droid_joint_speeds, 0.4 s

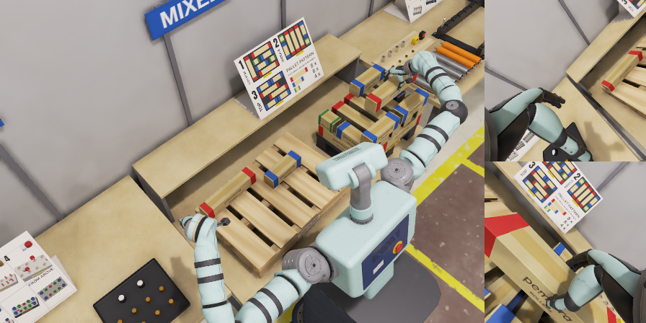R joints 100 116 -102 66 150 -65 -20, 422 -691 364, 0 0 -100, 100 -3 0, 51, tips 13 8 105, 18 72 105, 3 73 105. L joints 136 122 -90 122 130 -100 60, 396 397 496, 0 0 -100, -100 0 0, 81, tips 13 10 103, 18 -89 104, 3 -90 105. Torso joints 180. Base. Camera -233 618 1674, 50 -35 -80, -67 -74 -9

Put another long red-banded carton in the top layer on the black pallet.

[-0.14, -0.05, -0.22, 0.04, 0.24, 0.30, -0.29, 0.55, 0.000, 0.000, 0.000, 0.000, 0.000, 0.000, 0.000, 0.000, 0.000, 0.00, 0.00, 0.00, 0.00, 0.00, 0.00, 0.00, 0.00, 0.000, 0.000, 0.000, 0.000, 0.000, 0.000, 0.000, 0.000, 0.000, 0.000, 0.000, 0.000, 0.000]
